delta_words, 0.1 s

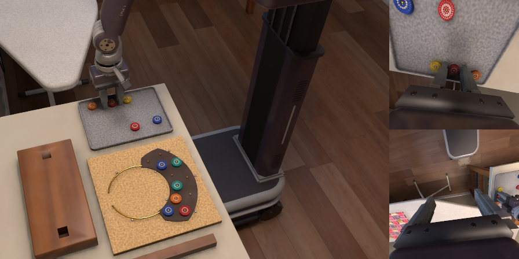R -108 690 1177, 0 100 0, 36 0 -93, 94. L -166 904 887, -1 100 0, -92 -1 -40, 32. Base. Camera 924, 5 75 66, 100 -7 0

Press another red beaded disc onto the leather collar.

R right 0 L left 1 close 32 B500500500
